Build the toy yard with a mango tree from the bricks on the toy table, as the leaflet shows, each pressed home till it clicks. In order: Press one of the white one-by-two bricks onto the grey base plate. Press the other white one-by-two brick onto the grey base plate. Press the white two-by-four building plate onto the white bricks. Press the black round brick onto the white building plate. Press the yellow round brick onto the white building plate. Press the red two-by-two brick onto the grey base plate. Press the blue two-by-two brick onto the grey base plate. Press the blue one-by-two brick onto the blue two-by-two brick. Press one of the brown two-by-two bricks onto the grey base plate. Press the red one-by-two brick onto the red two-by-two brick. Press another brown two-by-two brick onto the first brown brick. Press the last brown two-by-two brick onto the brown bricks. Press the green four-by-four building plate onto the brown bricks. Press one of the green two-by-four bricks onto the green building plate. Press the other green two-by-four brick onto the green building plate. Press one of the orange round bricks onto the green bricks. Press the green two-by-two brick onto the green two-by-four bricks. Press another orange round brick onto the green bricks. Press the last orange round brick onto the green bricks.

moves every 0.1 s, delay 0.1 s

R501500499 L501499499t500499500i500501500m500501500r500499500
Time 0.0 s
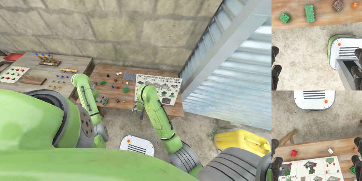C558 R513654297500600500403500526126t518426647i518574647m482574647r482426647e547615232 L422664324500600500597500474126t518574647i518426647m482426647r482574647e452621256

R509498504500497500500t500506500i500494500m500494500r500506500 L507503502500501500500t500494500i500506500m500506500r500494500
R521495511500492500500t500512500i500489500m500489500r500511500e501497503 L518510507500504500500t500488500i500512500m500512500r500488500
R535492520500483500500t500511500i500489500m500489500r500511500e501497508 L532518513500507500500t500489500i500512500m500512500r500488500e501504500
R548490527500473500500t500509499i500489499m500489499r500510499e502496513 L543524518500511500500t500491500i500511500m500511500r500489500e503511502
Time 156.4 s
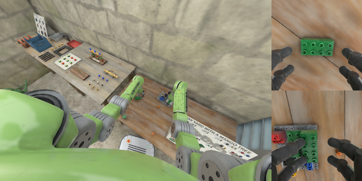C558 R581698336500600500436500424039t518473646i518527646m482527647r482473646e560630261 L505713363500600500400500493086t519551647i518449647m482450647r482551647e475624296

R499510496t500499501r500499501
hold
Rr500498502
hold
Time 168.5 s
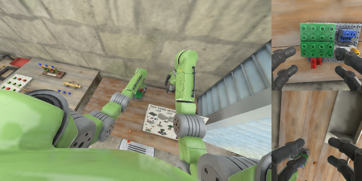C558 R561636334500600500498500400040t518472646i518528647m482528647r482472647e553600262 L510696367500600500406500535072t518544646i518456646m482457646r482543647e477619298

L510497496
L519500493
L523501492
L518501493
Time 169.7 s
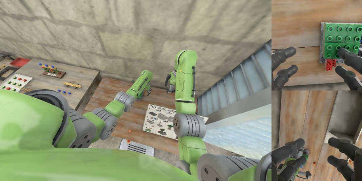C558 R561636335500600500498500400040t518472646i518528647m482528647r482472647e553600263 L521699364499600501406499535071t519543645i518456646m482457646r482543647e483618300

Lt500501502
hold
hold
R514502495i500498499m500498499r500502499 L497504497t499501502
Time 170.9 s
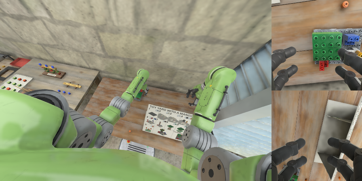C558 R596642313499600501496501400038t518473646i518527647m482527647r482473647e562606248 L513692360500600500408500540072t518544647i518456646m482457646r482543647e476621292

R543508450500501499500e506509482 L446506475500518500500e471520467
R544508449499502499500 L447511476499517500500e475518468
R545508448e509509488 L451515478499515501500e487508485
R545510448499501499500 L467519484500511501500
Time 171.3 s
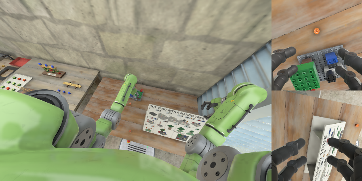C558 R619645289499600500494500400038t518473646i518527647m482527647r482473647e565608240 L488695349501600500423501563072t518544647i518456646m482457646r482543647e464629278

R543513449500501499500 L484520492501507501500
R534521447499501499500 L494514497
R521530447499501499500e496514485
R501541453 L499500499500500500500
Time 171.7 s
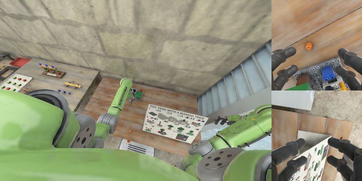C558 R635653266499600500493500400038t518473646i518527647m482527647r482473647e568612235 L481701346500600500429500570072t518544647i518456646m482457646r482543647e460631272

R484548461500502499500
R472552468
R466552473
R464553475499501500500
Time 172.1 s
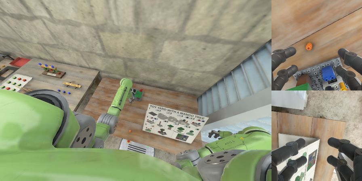C558 R629671251500600501491501400038t518473646i518527647m482527647r482473647e557623228 L481701346500600500429500570072t518544647i518456646m482457646r482543647e460631272

R464553476
R465553476500501500500
R467551477e479505496 Le500505500
R474544481500501499500
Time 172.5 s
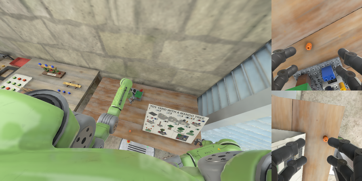C558 R612698240499600500489500401038t518473646i518527647m482527647r482473647e539630223 L481701346500600500429500570072t518544647i518456646m482457646r482543647e460631273

R482534487
R490524493
R496516497
R500508499
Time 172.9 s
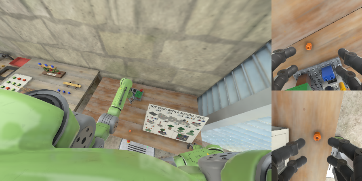C558 R606711235500600500488500401038t518473646i518527647m482527647r482473647e532631222 L482701346500600500429500570072t518544647i518456646m482457646r482543647e461632273

hold
hold
R499499499
R499501499t500502500i500497500m500497500r500503500
R499509499t500508500i500491500m500492500r500509500
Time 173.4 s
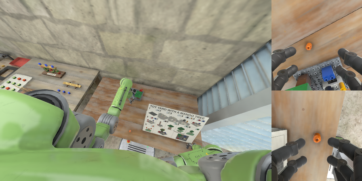C558 R606712235500600500488500401038t518473646i518527647m482527647r482473647e532631222 L481701346500600500429500570072t518544647i518456646m482457646r482543647e460632273

R499517499t500511500i500487500m500488500r500513500
R499515500t500511500i500487500m500488500r500513500
R499509500t500502499i500495498m500495498r500505498
R500503499500500500500t500511496i500483493m500483493r500517493
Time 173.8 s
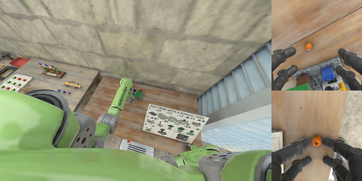C558 R605718235500600500488500401017t518483646i518516647m482517647r482484647e533633222 L481701346500600500429500570072t518544647i518456646m482457646r482543647e460632273

Rt500501500i500498499m500498500r500502499
Rt500510497i500485495m500487496r500514495
Rt500520491i500472486m500479489r500522488
Rt500526486i500463477m500470480r500530480
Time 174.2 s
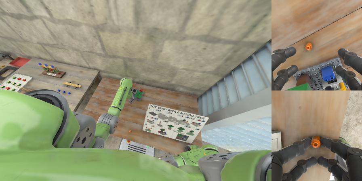C558 R605718235500600500488500401012t518485646i518513646m482508644r482493644e533633222 L481701346500600500429500570072t518544647i518456646m482457646r482543647e460632273

Rt500524487i500467480m500473483r500526483
Rt500523488i500469482m500475485r500524485
Rt500522489i500470483m500477486r500523487
R499491500500501500500t500525487i500465479m500472482r500527483 L492500497500498500500t501495500i500505500m500505500r500495500
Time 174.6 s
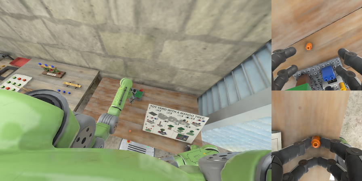C558 R605719235500600500488500401009t518486646i518511645m482506643r482496643e533633222 L481701346500600500429500570072t518544647i518456646m482457646r482543647e460632273

R500476500t500526486i500464478m500471481r500528482 L477501494500495500500
R503459502500505500500r500528481e496497498 L459502491500490500500t500495500i500505500m500505500r500495500e495500493
R508446507500512500500i500464477 L443502487500485500500t500495500i500505500m500505500r500495500e487503481
R516441516500518500500 L435503483501480500500t500499500i500502500m500502500r500498500
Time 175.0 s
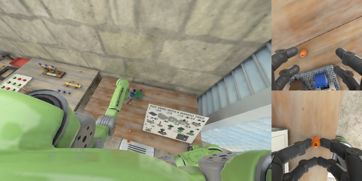C558 R606709236500600500485500401009t518486646i518511645m482506643r482496643e531631222 L472701345500600500423500564063t519540647i518460646m482461646r482539647e457632269

R525445524500521501500 L433504482500476500500t500492498i500512498m500512498r500488498
R533452531500524501500 L434504482500474501500t500498500i500502500m500502500r500498500
R539460538500527501500 L435503482500472501500t500493499i500509499m500509499r500491499
R541465542500528500500 L436503480500471501500t500501501i500497501m500496501r500504501
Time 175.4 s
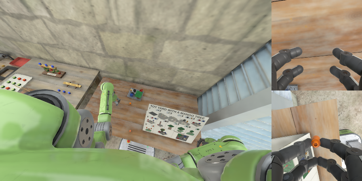C558 R616685246500600500456500410009t518486646i518511645m482506643r482496643e543629223 L444703338501600500406501535049t518534646i518468646m482469646r482531646e453634262

R540467543500528500500 L437504476500471501500
R534464544501528500500 L443505465500472502500
R526461546501528500500 L454504452499473502500r500502500
R516458548501527500500 L470504442499475501500t500501500
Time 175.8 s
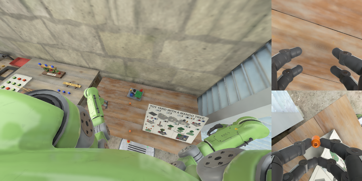C558 R632671264500600499423499437009t518486646i518511645m482506643r482496643e565625232 L417705326501600500400501492052t518534647i518466646m482466647r482534647e451634258

R504457548501526500500e522468525 L488504435500478501500e511501483
R495456547500524499500 L499506440500482501500e530499467
R487456547500521499500 L503509452500487502500
R485462541501516500500 L502513469500493501500
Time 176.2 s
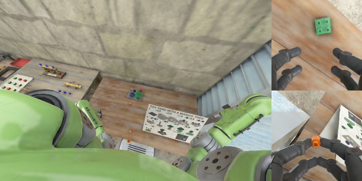C558 R636654286500600499404500471009t518486646i518511645m482506643r482496643e576615244 L409709301501600500408501460053t518535647i518465647m482465647r482535646e460635245

R488471530501511500500 L500513487
R492482518501506500500 L499510496
R496492507 L499505499
hold
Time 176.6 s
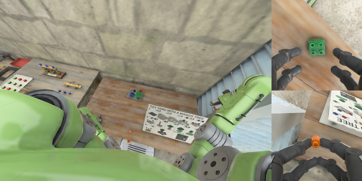C558 R631641300500600500401500489009t518486646i518511645m482506643r482496643e578606251 L409714293500600500411500455053t518535647i518465647m482465647r482535646e465635241

hold
hold
Re499491499
Re499491499
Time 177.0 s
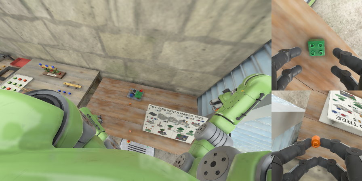C558 R631640300500600500401500490009t518486646i518511645m482506643r482496643e578606252 L409714293500600500411500455053t518535647i518465647m482465647r482535646e464636242

Re499491499 L499500500
R500500499 L499500500
hold
hold
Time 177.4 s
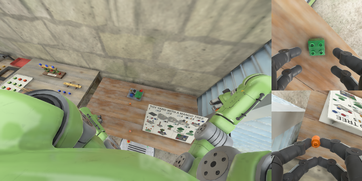C558 R631641300500600500401500489009t518486646i518511645m482506643r482496643e578606252 L409714293500600500411500455053t518535647i518465647m482465647r482535646e464636241

R499499499
L499502499500499500500t500497500i500503500m500503500r500497500
L499509499500495500500t500491500i500508500m500508500r500492500
L499515498500492500500t500488500i500512500m500512500r500488500
L499513498500493500500t500488500i500512500m500512500r500488500
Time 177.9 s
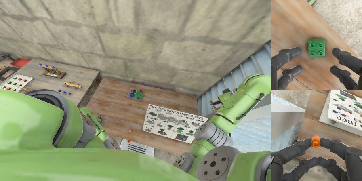C558 R631641300500600500401500489009t518486646i518511645m482506643r482496643e578606252 L409716293500600500412500452048t518532647i518468647m482467647r482533647e464636242

L499508499t500489500i500512500m500512500r500488500
Lt500496499i500505499m500505499r500495499
Lt500487495i500519493m500518493r500482493
L500500499t500477489i500533483m500529485r500471485
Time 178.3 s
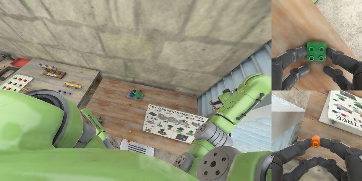C558 R631641300500600500401500489009t518486646i518511645m482506643r482496643e578606252 L409720293500600500416500447028t519521647i518477647m482481647r482519646e463637243

Lt500473486i500538479m500532482r500468482
Lt500471486i500540478m500523487r500477487
Li500540479
L499497500
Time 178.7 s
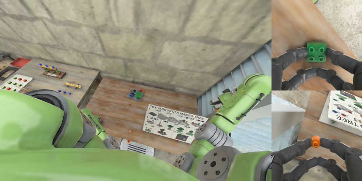C558 R631641300500600500401500489009t518486646i518511645m482506643r482496643e578606252 L409720293500600500415500447025t519519646i518479646m482495640r482505640e464637242

L500487507500499500500
L500476517
L500475538500497500500
L501480557500494500500
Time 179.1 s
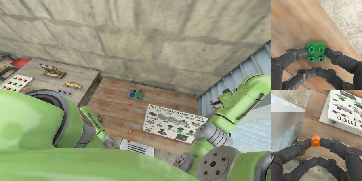C558 R631641300500600500401500489009t518486646i518511645m482506643r482496643e578606252 L409716295500600500416500446025t519519646i518479646m482495641r482505640e462636243

L508483566500492499500
Re498491499 L516485565500491499500e485499521
L530485558501490499500
R500499499500500500500 L544485550500489499500
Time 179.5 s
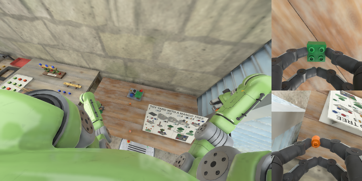C558 R631641300500600500401500489009t518486646i518511645m482506643r482496643e578605251 L413706323499600500422499437025t519519646i518479646m482495641r482505640e452635256

L554485540500488499500
L560485533501488499500
L562486530501488499500
L562486528501488499500
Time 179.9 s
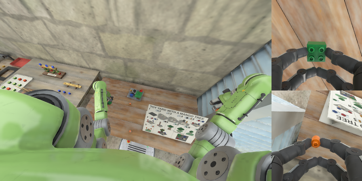C558 R631641300500600500401500489009t518486646i518511645m482506643r482496643e578604251 L435700342499600499434499424025t519519646i518479646m482495641r482505640e451632266

L562486526501488499500
L563487524500488499500
L565487521500489498500
L567487517501490498500
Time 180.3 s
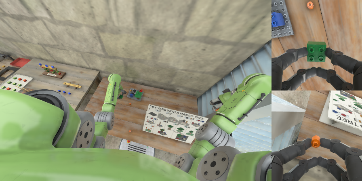C558 R631641300500600500401500489009t518486646i518511645m482506643r482496643e578604251 L463694353499600500449499414025t519519646i518479646m482495641r482505640e457628277

L568489512501491499500
R499499498 L566492509500492499500
L553500507500495499500
L537507505500497499500
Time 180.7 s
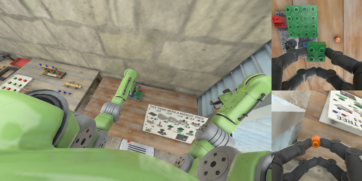C558 R631641300500600500401500489009t518486646i518511645m482506643r482496643e577604251 L492690359499600500461499408025t519519646i518479646m482495641r482505640e467622287

L519512502
L505512500
L498507499501500499500
L498502498
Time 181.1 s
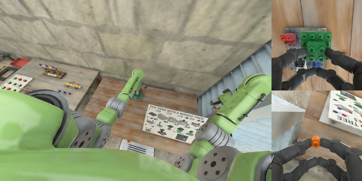C558 R631641300500600500401500489009t518486646i518511645m482506643r482496643e577604250 L503693361499600499464499407025t519519646i518479646m482495641r482505640e472621291

hold
hold
L499502500
L499505501
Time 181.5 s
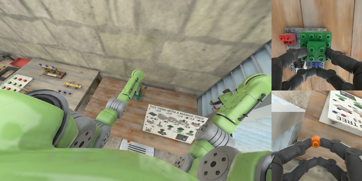C558 R631641300500600500401500489009t518486646i518511645m482506643r482496643e577604251 L503695361500600500464500407025t519519646i518479646m482495641r482505640e472621291

L499506500
L499505499
L499505498
L499507498
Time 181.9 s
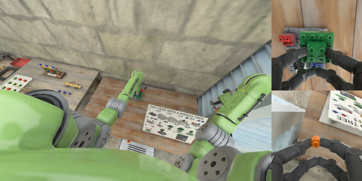C558 R631641300500600500401500489009t518486646i518511645m482506643r482496643e577604251 L503697361500600500464500407025t519519646i518479646m482495641r482505640e472622291

L498510497
L498510497
L498509497
L498509497
